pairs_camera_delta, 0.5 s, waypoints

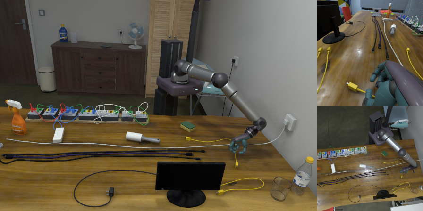R 466 292 1429, -16 98 -10, -98 -14 11, 8, tips 17 30 106, 18 63 107, 6 43 74, -10 40 65, -21 39 59. Base. Camera 1647, 7 -90 -43

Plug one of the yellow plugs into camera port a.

position x=-9 y=+38 z=-28 rotation rx=+0.0 ry=+0.1 rz=-0.5 grip=+1 thumb thumb_x=+0 thumb_y=+0 thumb_z=+0 index index_x=-1 index_y=+2 index_z=+1 middle middle_x=+0 middle_y=+0 middle_z=+1 ring ring_x=+0 ring_y=+0 ring_z=+1 little little_x=+0 little_y=+0 little_z=+1 | base forward=+0 left=+0 turn_left=+0.0
